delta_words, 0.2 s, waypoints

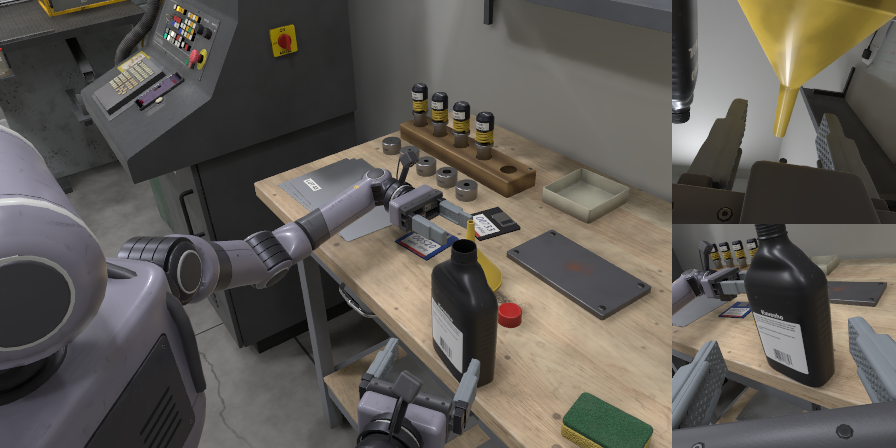R 60 568 526, 43 9 90, 90 1 -43, 94. L 146 619 885, 60 0 -80, 80 1 60, 56. Camera 712, -6 55 83, 99 10 0

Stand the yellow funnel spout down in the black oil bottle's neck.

R right 0 tipaway 0 L right 11 down 3 near 13 ccw 1
